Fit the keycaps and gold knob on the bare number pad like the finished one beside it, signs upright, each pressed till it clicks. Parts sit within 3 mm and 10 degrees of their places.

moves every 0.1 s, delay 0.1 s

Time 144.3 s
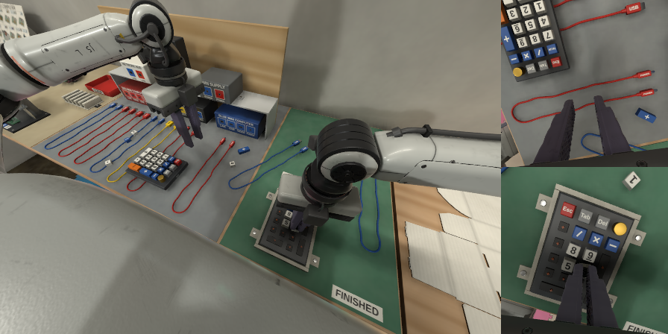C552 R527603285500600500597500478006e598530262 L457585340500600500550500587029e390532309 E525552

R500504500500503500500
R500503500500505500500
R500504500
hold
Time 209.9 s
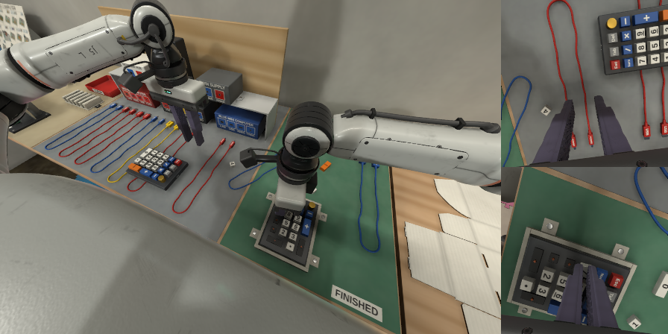C552 R518605295500600500523500597006e588534269 L457585341500600500409500541030e390533310 E525552

R500503501500506500500
hold
R500504501500502500500
R500507500
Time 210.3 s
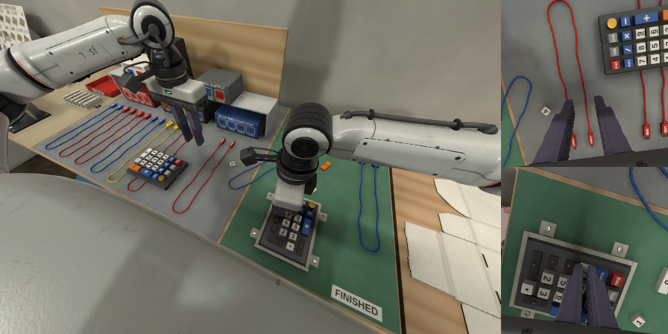C552 R518605295500600500528500596006e588534269 L457585341500600500409500541030e390533310 E525552

R500510500
R500513500
R500514501
R500515501
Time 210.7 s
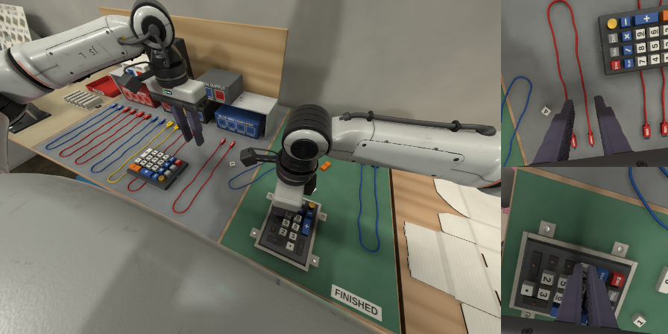C552 R518605296500600500529500596006e588534269 L457585341500600500409500541030e390534310 E525552

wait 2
R500504501
R500495501500499500522
R502490503500497500500
R505488505500495500500
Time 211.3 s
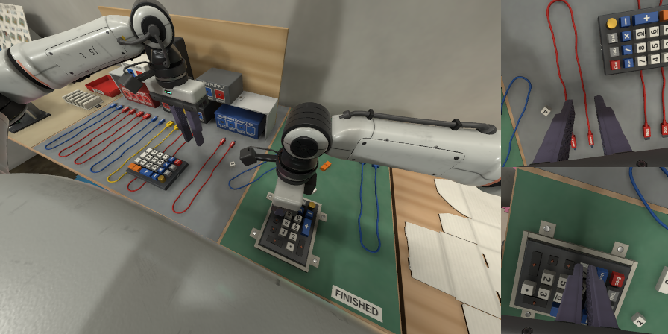C552 R518604295500600500529500596006e588534269 L457585340500600500409500541030e390533309 E525552

R513490512500491500500
R521491521500485500500
R531492530500479500500
R538495537500474500500 L500500500
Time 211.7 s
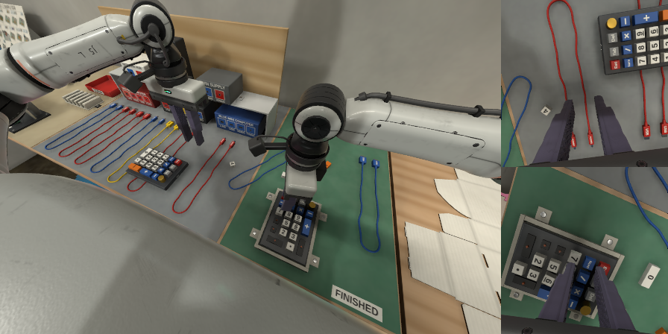C552 R523600301500600500514500599028e591532268 L457585341500600500409500541030e390533310 E525552

R543499543501469500500e508498495
R545503545501466500500e505500497
R544506544501468500500e501503499
R541510540501471499500e496505503
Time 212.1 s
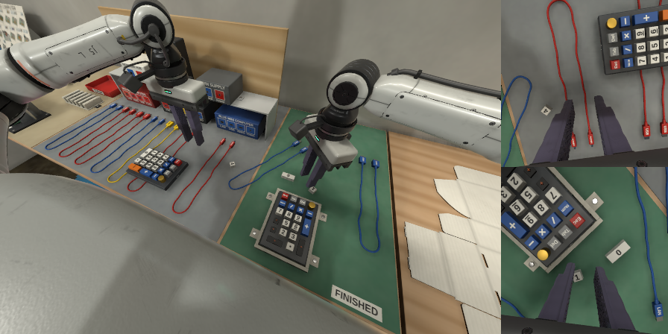C552 R541599318500600499471501596028e594532265 L457585341500600500409500541030e390533310 E525552

R532513532501476499500
R523515523501481499500
R513515513501487499500
R505511507501493500500
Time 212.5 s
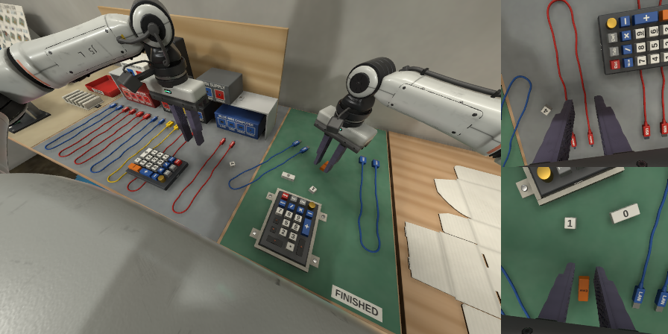C552 R555603331500600499441500581028e592535267 L457585341500600500409500541030e390533310 E525552

R501506502501497500500
hold
R500501500
hold
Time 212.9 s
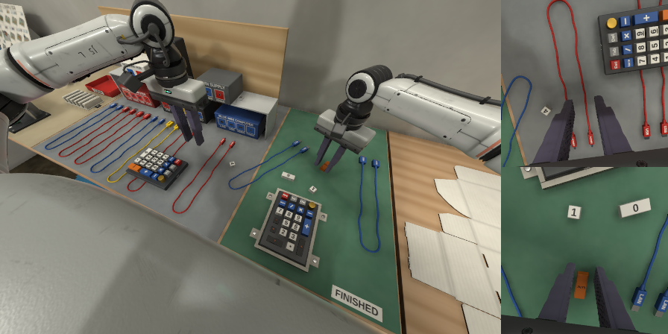C552 R557607334500600500433500575028e591536267 L457585341500600500409500541030e390533310 E525552

R500502500
R500509500
R501516500
R501515500
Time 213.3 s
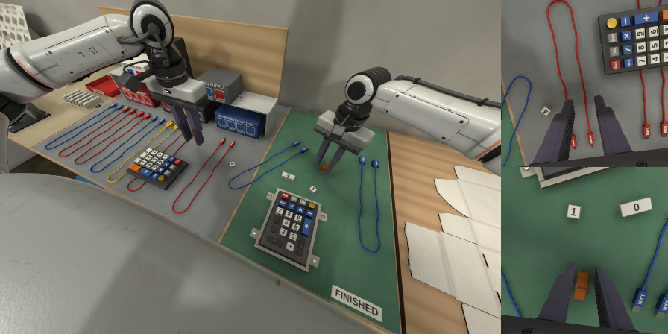C552 R557609334500600500434500575028e591537267 L457585341500600500409500541030e390533310 E525552

R500509500
R500503500
hold
R500500500500499500471
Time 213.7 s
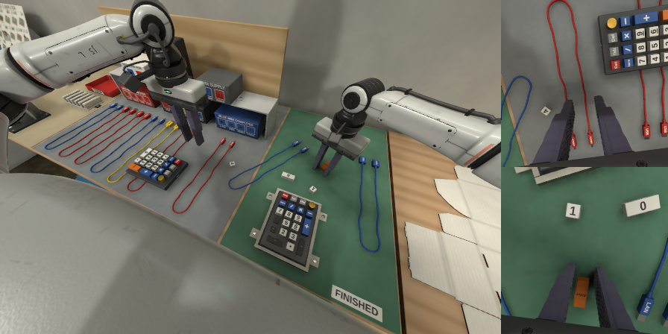C552 R557613334500600500434500575028e591539267 L457585341500600500409500541030e390533310 E525552

R500500500
hold
hold
hold
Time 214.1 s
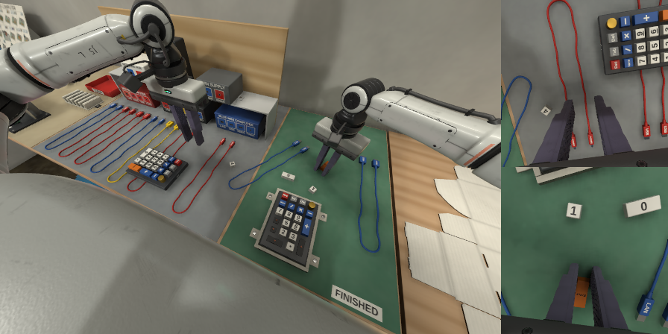C552 R557613334500600500433500574019e591539267 L457585341500600500409500541030e390533310 E525552

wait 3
R500495500
R500489499
R498481495
R495477488499498500500
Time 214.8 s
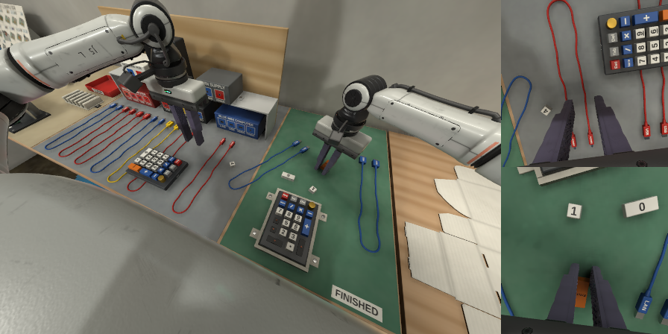C552 R557611334500600500433500574017e592538267 L457585341500600500409500541030e390533310 E525552

R488476476499495500500e513484492
R483477463500493500500
R478481451500491500500
R474486443499489500500
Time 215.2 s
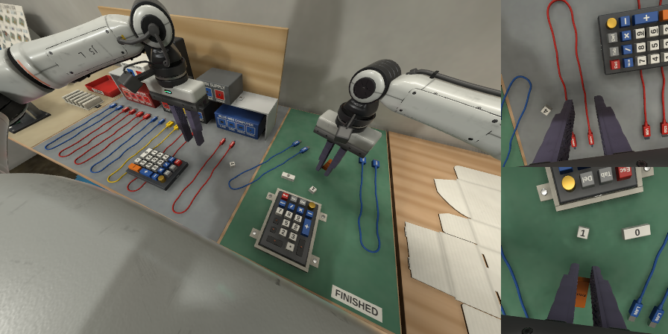C552 R553601324501600501428500570017e598533263 L457585341500600500409500541030e390533310 E525552

R472491440498486500500e515494487
R472494439498484501500e509494491
R472498439498483501500
R472502440498483500500
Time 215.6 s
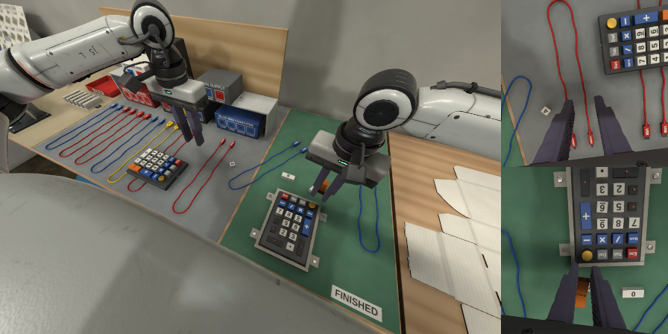C552 R543596302501600501418500557017e604530257 L457585341500600500409500541030e390534310 E525552

R474504444499485500500
R477507450499487501500
R482510461499489501500
R486512471498492500500
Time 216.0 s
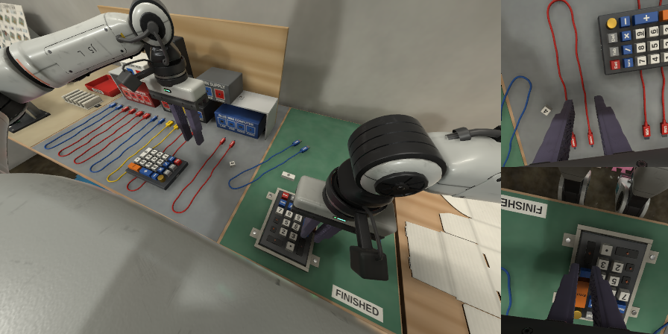C552 R531597275500600501406500534017e604530258 L457584341500600500409500541030e390533310 E525552

R491511482499494500500
R495509492
R498506497
hold
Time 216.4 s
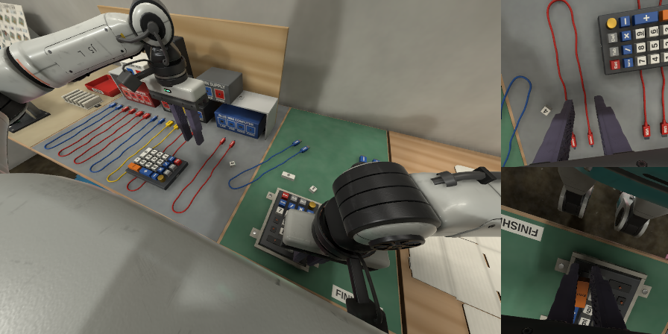C552 R527601267500600500403500525017e602533260 L457584341500600500409500541030e390533310 E525552

R500500500500499500500
hold
hold
R501504500500499500500
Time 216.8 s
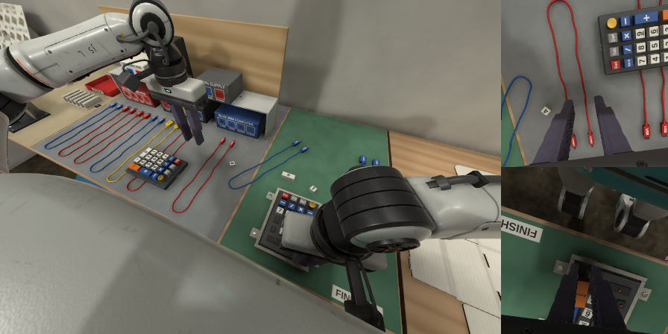C552 R527602266500600500403500524017e601534260 L457584341500600500409500541030e390533310 E525552

R502507500500498500500
R501508500
R500508500
R500507500
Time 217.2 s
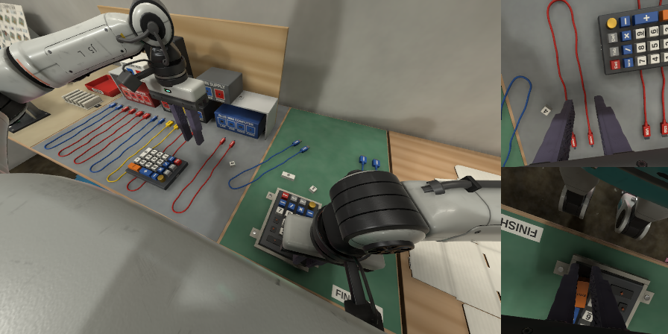C552 R527604266500600500403500523017e602535259 L457584341500600500409500541030e390533310 E525552

R500504500500500500510
R500502500500500500505
hold
hold
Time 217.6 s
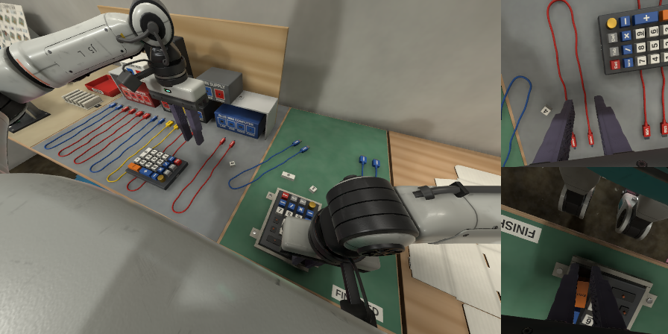C552 R527606266500600500403500523017e602536260 L457584341500600500409500541030e390533310 E525552

hold
hold
hold
hold
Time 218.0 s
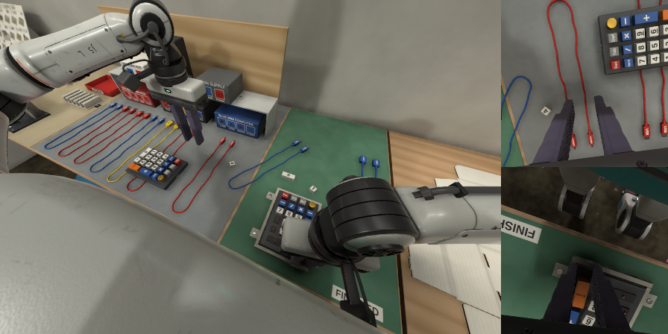C552 R527607266500600500403500522022e602536259 L457584341500600500409500541030e390533310 E525552

hold
R500491500e501491500
R501484502
R504490514
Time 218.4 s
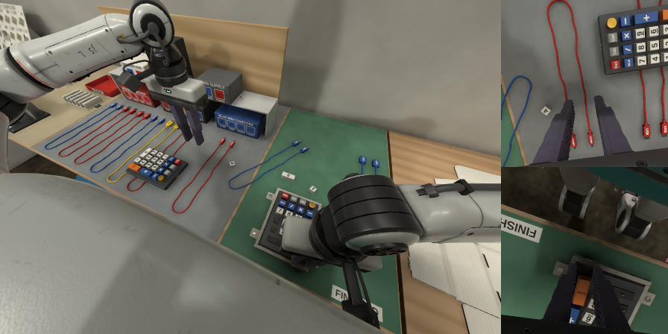C552 R527604266500600500403500522022e602535259 L457585341500600500409500541030e390534310 E525552

R506500525
R505503519
R502502507
hold
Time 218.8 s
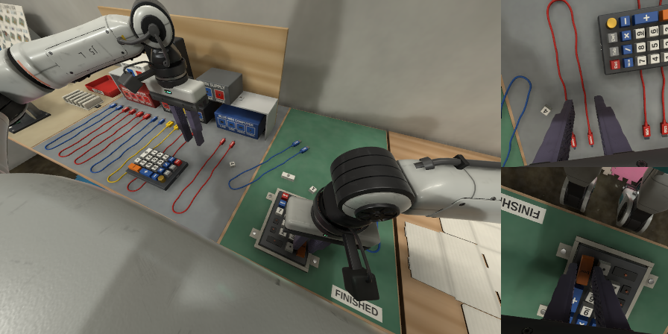C552 R529604273500600500403500523022e602534259 L457585340500600500409500541030e390533310 E525552

R500500500500500500486
hold
hold
hold
hold
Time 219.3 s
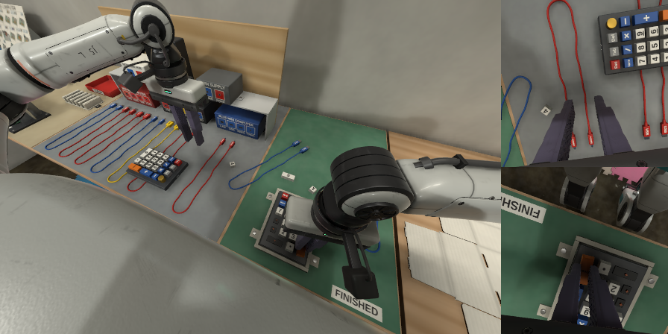C552 R529604274500600500403500522007e603534259 L457585341500600500409500541030e390533310 E525552

R500503500
R500505500
R500504500500502500500
R500503500500503500500
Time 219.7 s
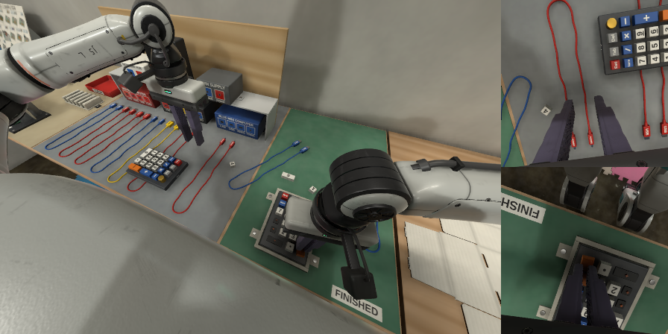C552 R529605274500600500403500522007e603535259 L457585341500600500409500541030e390533310 E525552

hold
R500504500500501500500
R500506500
R500508500
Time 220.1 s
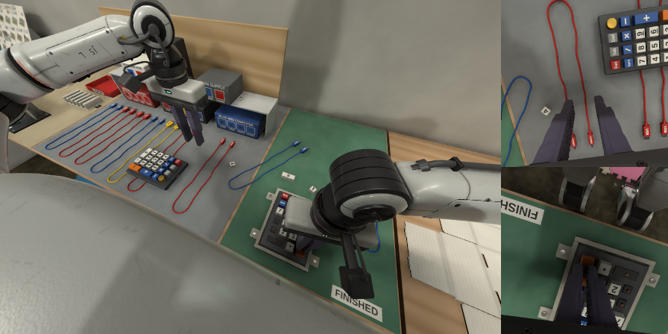C552 R529605274500600500403500525007e603535259 L457585341500600500409500541030e390533310 E525552

R500511500
R500513500
hold
hold
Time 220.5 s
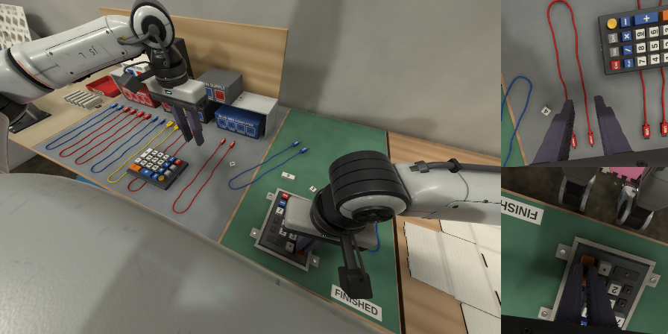C552 R529605274500600500403500525007e603535259 L457585341500600500409500541030e390534310 E525552

R500505500
R500498500
R500496500
hold
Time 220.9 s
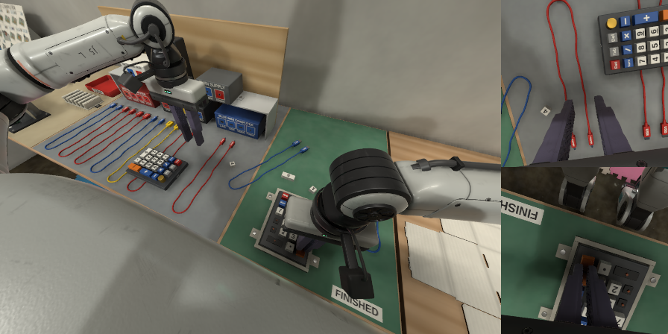C552 R529604273500600500403500525007e602535259 L457585340500600500409500541030e390533309 E525552

R500502500
R500507500
R500508500
R500509500
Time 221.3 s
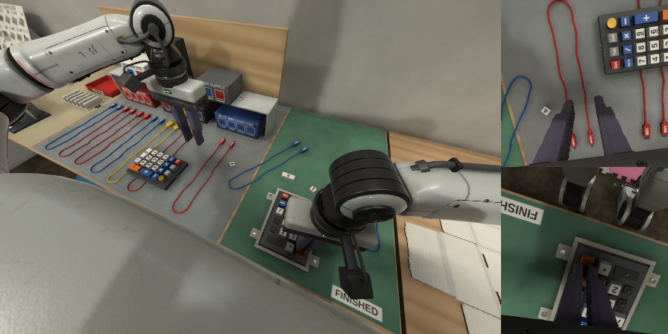C552 R529605274500600500403500525007e603535259 L457585341500600500409500541030e390533310 E525552

R500512500
R500514500
R500515500
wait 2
R500506500
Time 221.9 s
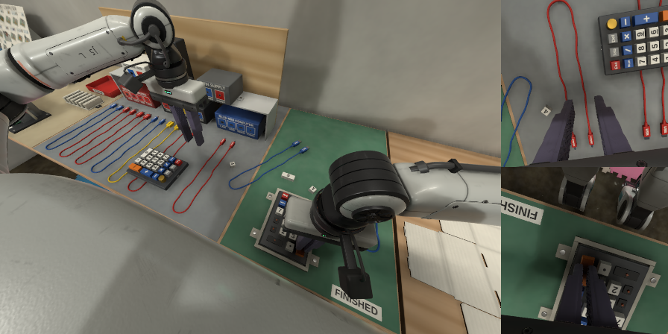C552 R529605274500600500403500525007e603535259 L457585341500600500409500541030e390534310 E525552

R500498500
R500496500
hold
R500502500
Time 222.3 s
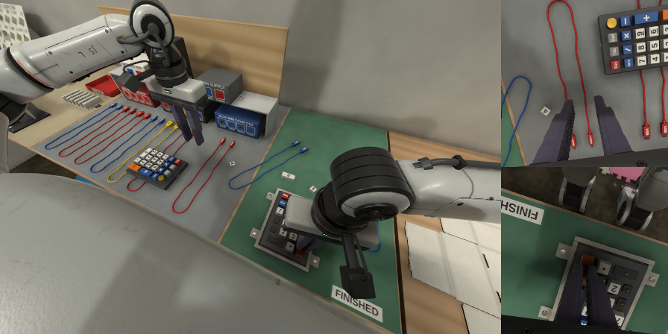C552 R529604273500600500403500525007e602535259 L457585341500600500409500541030e390533310 E525552

R500507500
R500509500
R500510500
R500513500
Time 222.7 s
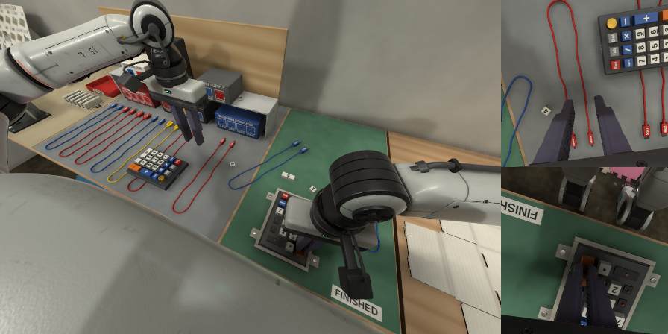C552 R529605274500600500403500525007e603535259 L457585341500600500409500541030e390533310 E525552

R500516500
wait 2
R500506500
R500498500
R500496500
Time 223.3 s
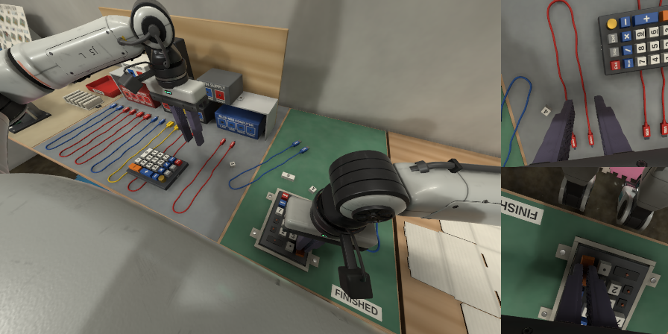C552 R529605274500600500403500525007e603535259 L457585341500600500409500541030e390534310 E525552

hold
R500502500
R500507500
R500509500
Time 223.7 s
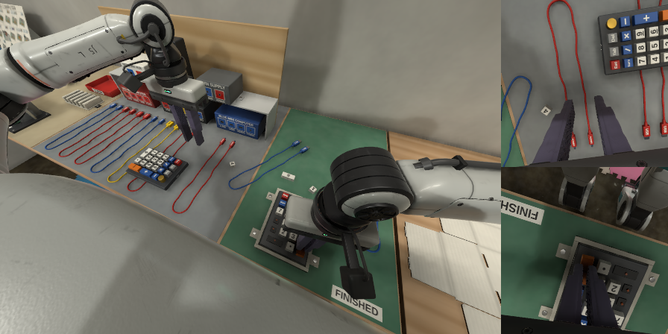C552 R529604274500600500403500525007e603535259 L457585341500600500409500541030e390533310 E525552

R500511500
R500515500
R500517500
R500518500
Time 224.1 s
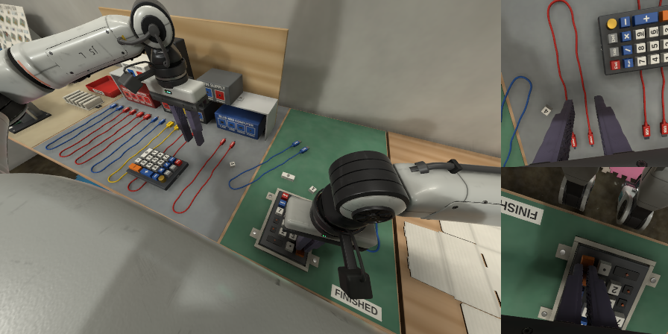C552 R529605274500600500403500525007e603536259 L457585341500600500409500541030e390534310 E525552

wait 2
R500507500
R500498500e501495500
R500496500
hold
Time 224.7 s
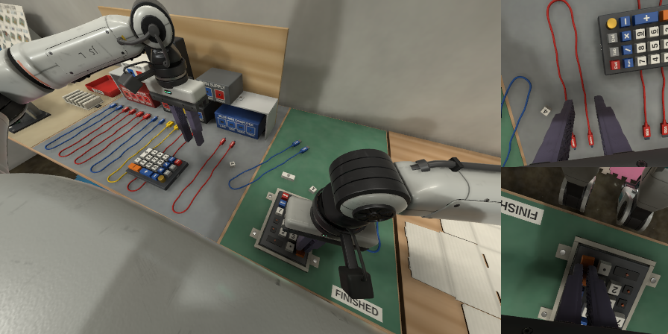C552 R529604273500600499403500525007e602535259 L457585340500600500409500541030e390533309 E525552

R499502500
R500507500
R500510500
R500513500
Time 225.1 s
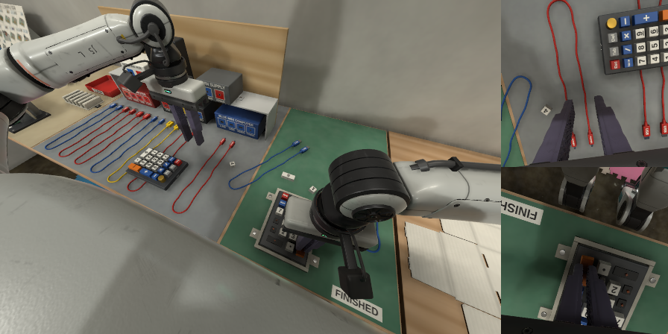C552 R529605273500600500403500525007e602535259 L457584341500600500409500541030e390533310 E525552

R500516500
R500519500
hold
hold
R500507500 L502502502500505500497
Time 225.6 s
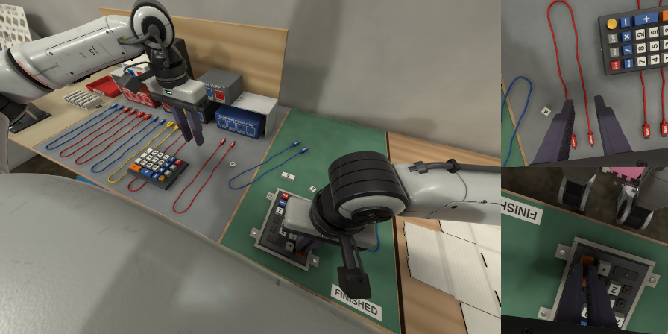C552 R529605274500600500403500525007e603535260 L457585341500600500409500541030e390534310 E525552

R501495500500500500523 L505502502500512500500
R501489500500501500500 L509504502500523500500
R503486500 L512506502500533500500
R510483500500503500500 L516510502500543500500
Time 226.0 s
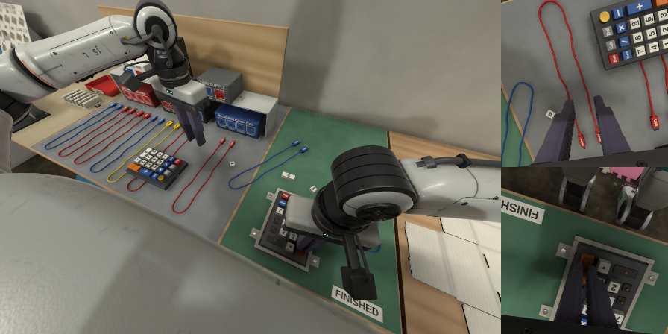C552 R529602273500600500403501526007e602533259 L459585341500600500418500558027e392534311 E525552

R520480499500505500500 L519513503500551500500
R534479498500507500500 L523517504500555500500
R546481498500508500500 L525520504500555500500
R556485498500510500500 L526522504500555500500e520507512
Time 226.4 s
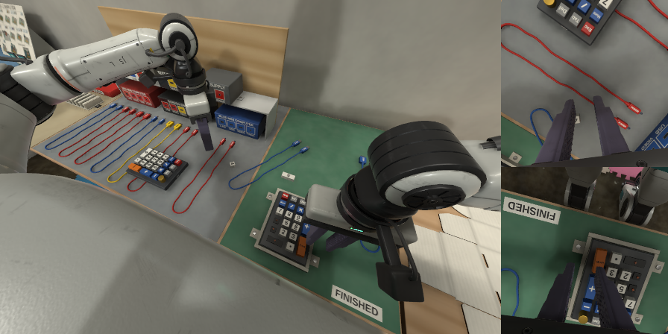C552 R538594273500600500405500533030e610529252 L467591342500600500477500597027e398537316 E525552

R562488497500511500500 L524523504500556500500e520506511
R565490496500512500500 L521521504500555500500e515507508
R566492496499514499500 L516519503500554499500e513506506
R566494497499514499500 L512516502500548499500
